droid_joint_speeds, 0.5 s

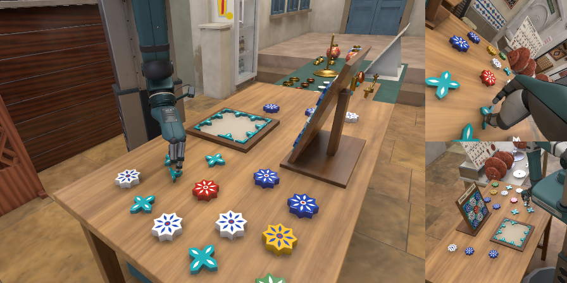R joints 16 84 112 -54 -8, 446 -96 40, 1 -9 -100, 99 -16 2, 15, tips 15 26 125, 15 68 126, 6 44 74. Torso joints 935. Base. Camera 954 -259 392, -77 41 -49, 48 87 -4

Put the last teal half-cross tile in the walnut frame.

[0.00, 0.12, -0.12, 0.00, -0.01, 0.85, 0.000, 0.000, 0.000, 0.000, 0.000, 0.000, 0.000, 0.000, 0.000, 0.000, 0.000, 0.000, 0.000]
